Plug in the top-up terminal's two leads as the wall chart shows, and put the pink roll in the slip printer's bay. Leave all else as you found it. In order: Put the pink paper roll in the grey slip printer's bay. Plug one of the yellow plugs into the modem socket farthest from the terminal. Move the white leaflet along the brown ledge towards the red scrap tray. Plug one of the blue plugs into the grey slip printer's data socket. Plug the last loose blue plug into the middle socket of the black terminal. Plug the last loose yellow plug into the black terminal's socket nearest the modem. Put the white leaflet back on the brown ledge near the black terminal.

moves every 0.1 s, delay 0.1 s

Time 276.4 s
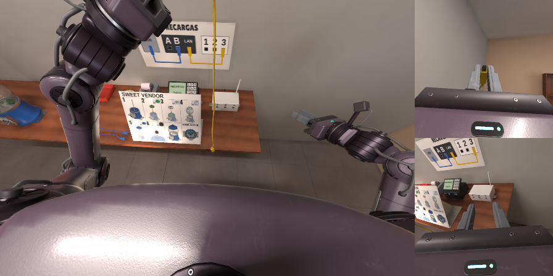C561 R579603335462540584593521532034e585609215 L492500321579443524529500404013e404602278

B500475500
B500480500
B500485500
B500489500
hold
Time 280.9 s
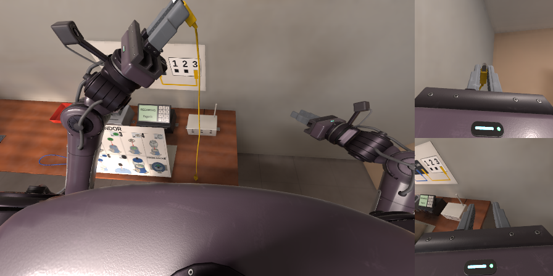C561 R580603335463540584593521532034e586609215 L486519320578443524529500404013e401610254

L499514499
L499514499
L499514498
L500514498
L500518499
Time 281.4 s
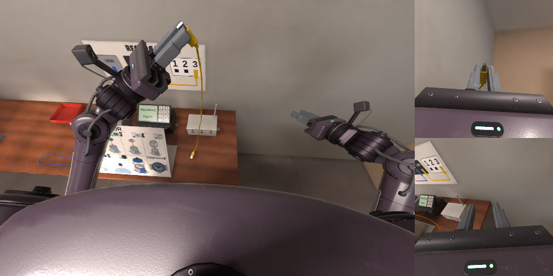C561 R580603335463540584593521532034e586609215 L486528320579443524529500404013e401610247

L499522499
L499526499
L499529498
L499528498
L499525499
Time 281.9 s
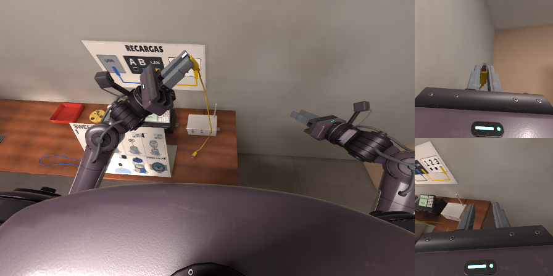C561 R580603335463540584593521532034e586609215 L486542320578443524529500404013e400610238

L499520499
L500515499
L500507499
hold
hold
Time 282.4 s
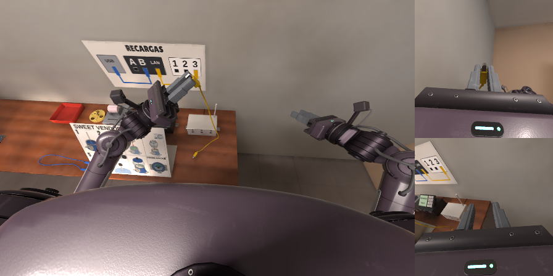C561 R580603335463540584593521532034e586609215 L486552320578443524529500404013e399609233

hold
hold
L499500499
hold
L501503500498500501500
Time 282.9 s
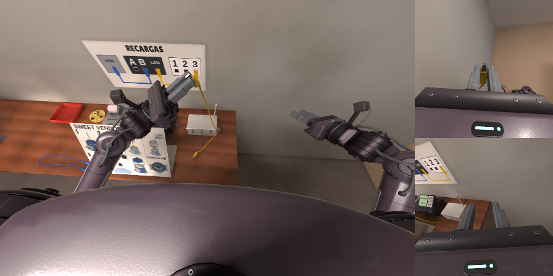C561 R580603335463540584593521532034e586609215 L486552320579443524529500404013e399609233

L506511504494500504500
L512522510488500507500
L518533516481499510500
L522542519477499513500
L525548521474499515500
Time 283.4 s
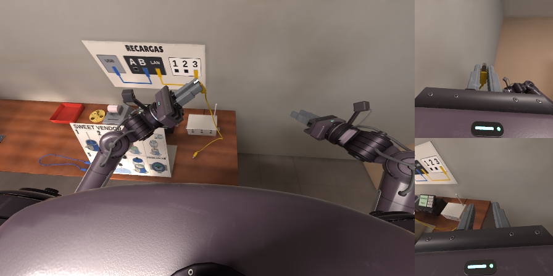C561 R580603335463540584593521531034e586609215 L491561325583456534530485406013e399609234

R495501500499500501500 L526551522472499516500
R482507502496499504500 L526552521471499517500
R468514504493498507500 L525553520471499517500
R455521506491498510500 L524553520472499516500
R446525507489498512500 L524553520472499516500
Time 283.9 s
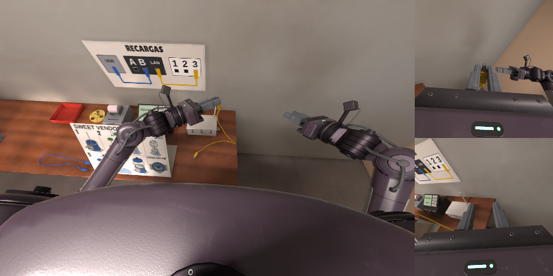C561 R574605336460542582591526531034e585610217 L504587336589499546540453421013e401611249

R443525507488498512500 L524552519471499517500
R443525506487497512500 L523550517472499517500
R444525506487497513500e482511520 L521546515474499516500
R447523506489498512500e478511519 L519541512477499514500
R455519505491498510500 L514531509482499510500
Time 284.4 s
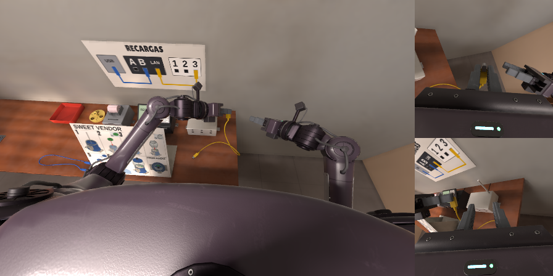C561 R541621340445549568579555525034e578615225 L519619348579552532561433458013e416609275

R467513502493498507500 L509520505487500507500
R483506499496499504500 L504509501494500504500
hold
hold
hold
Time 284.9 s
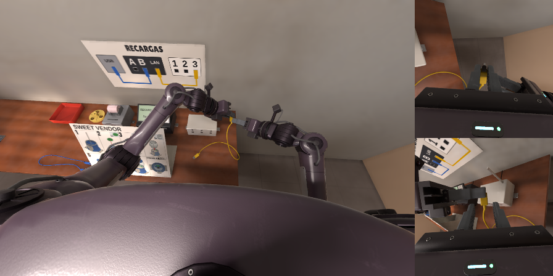C561 R527627342438549561572567520034e572618229 L524629351572567520569434472013e425605285

hold
hold
B500503500
B500512500
R498499499 B500526499
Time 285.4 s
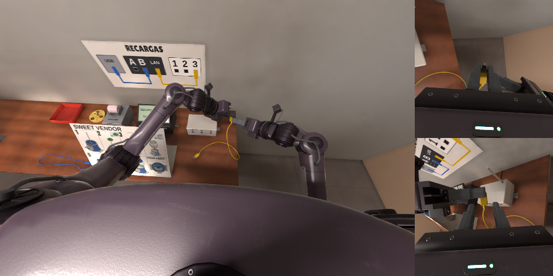C561 R527627342438549561572567520034e572618229 L524629351572567520569434472013e424605285

B499540498
B499550498
B499555499
B499555498
B499550498
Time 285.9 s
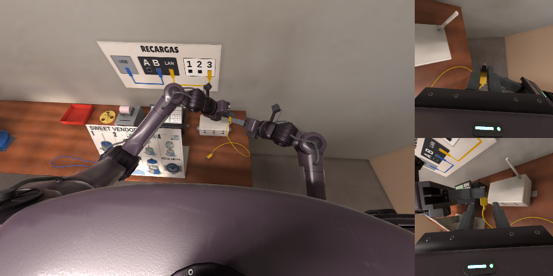C561 R526627342438549561572566520034e572618230 L523629351572566520569434472013e425605285

B499541498
B499530499
B500516500
hold
hold
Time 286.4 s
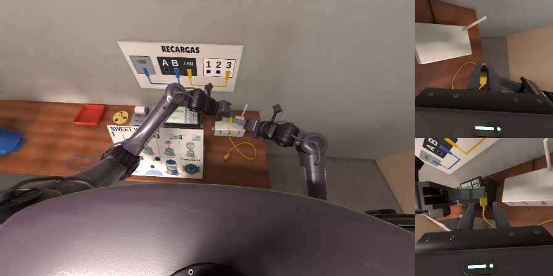C561 R528627342438549561572566520034e574618230 L525629351572566520569433472013e427605285

hold
hold
hold
hold
hold
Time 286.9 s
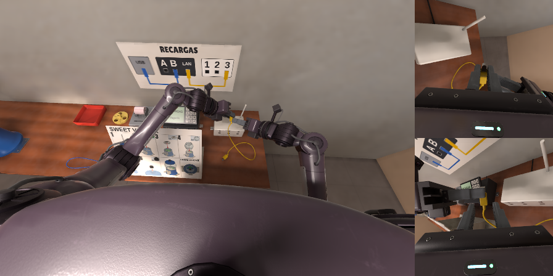C561 R527627342438549561572567520034e571618230 L524629351572567520569434472013e424605285

hold
hold
hold
hold
hold
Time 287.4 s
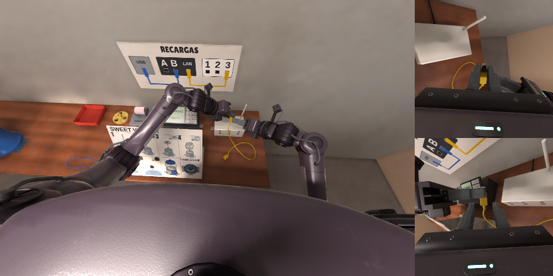C561 R527627342438549561572567520034e572618230 L524629351572567520569434472013e425605285

hold
hold
hold
hold
hold
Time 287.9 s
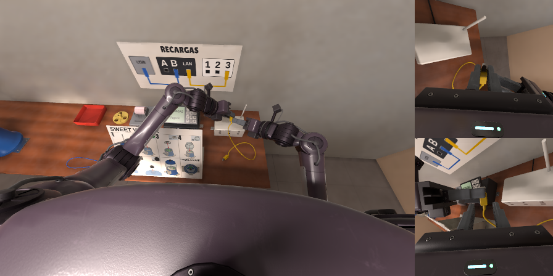C561 R527627342438549561572567520034e572618230 L524629351572566520569434472013e425605285

hold
R494504504
R488508509
R486509511500499499500
R488509510
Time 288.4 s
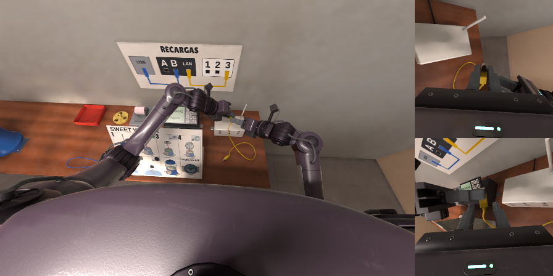C561 R524629345437549561572567520034e571618231 L524629351572567520569434472013e425605285

R492505505
R497500500501500500500
R499499499
R499499499500500500466
hold
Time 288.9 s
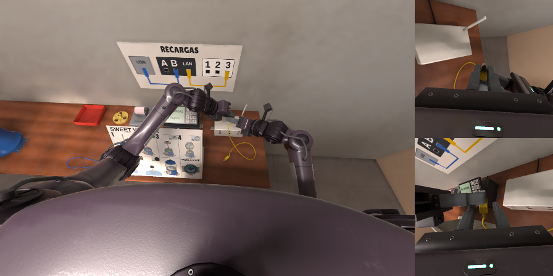C561 R521632347437549561572566521034e569619233 L524629351572567521569434472013e425605285

hold
hold
hold
hold
hold
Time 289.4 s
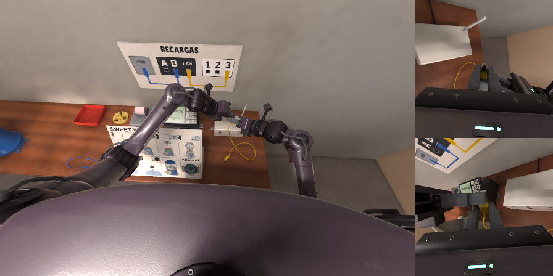C561 R521632347437549560572566521015e569619233 L524629351572567520569434472013e425605285

hold
hold
hold
L500499498500500500514
L500499498500500500513
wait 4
L494495498
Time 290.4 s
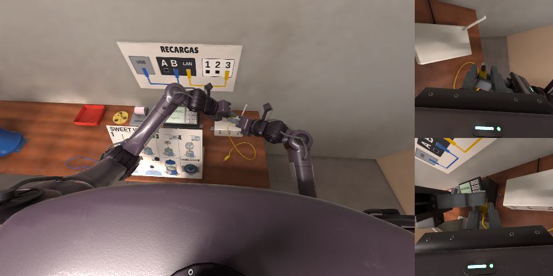C561 R521632347437549560572566521015e569619234 L524629351572567520569434472026e425605285

L486487495
L473481494504499501508
L459478494510497503500
R502505497499501497500 L448476495516494504500
R506516495496502492500 L441477496521493505500
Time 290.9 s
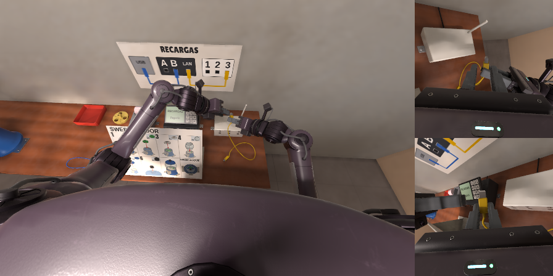C561 R521632347437549560572566521015e569619233 L515623349571566525571436470026e416605281

R511530492493503486500 L438478497524492506500
R516542489491504480500 L438477498525491507500
R521550487489504476500 L440477498524491507500
R523554485487505474500 L443478497523492506500
R524556486486506473500 L452481497520494506500
